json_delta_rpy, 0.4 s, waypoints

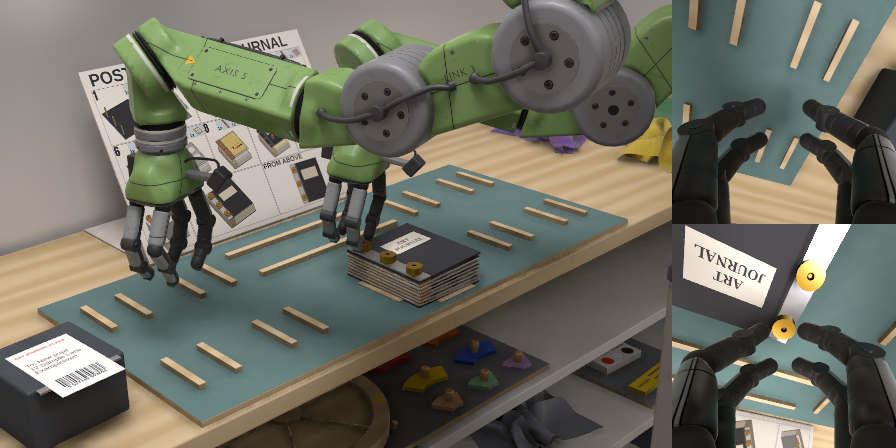R 461 51 72, 11 5 -99, -41 91 0, 24, tips 19 -20 146, 18 20 146, -18 15 144, -18 -14 144. L 480 330 110, 0 0 -100, -32 95 0, 32, tips 18 24 147, 18 -24 146, -18 -24 147, -18 24 146. Base. Camera -496 939 626, 69 -62 -38, -67 -74 -2

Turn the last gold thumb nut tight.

{"right": {"position": {"x": 0.4, "y": -0.4, "z": -3.4}, "rotation": {"roll": 0.1, "pitch": -0.2, "yaw": -0.1}, "grip": 0.21, "thumb": {"thumb_x": 0.0, "thumb_y": -1.6, "thumb_z": 1.0}, "index": {"index_x": 0.0, "index_y": 0.5, "index_z": 1.0}, "middle": {"middle_x": 0.0, "middle_y": 6.5, "middle_z": 2.5}, "ring": {"ring_x": 0.0, "ring_y": -6.5, "ring_z": 2.6}}, "left": {"position": {"x": 1.1, "y": 0.1, "z": -0.6}, "rotation": {"roll": 0.0, "pitch": 0.0, "yaw": 0.1}, "thumb": {"thumb_x": 0.0, "thumb_y": -0.8, "thumb_z": 0.0}, "index": {"index_x": 0.0, "index_y": -0.6, "index_z": 0.8}, "middle": {"middle_x": 0.0, "middle_y": 0.3, "middle_z": 0.1}, "ring": {"ring_x": 0.0, "ring_y": -0.7, "ring_z": -0.1}}, "base": {"forward": -0.1, "left": -0.2, "turn_left": 0.0}}
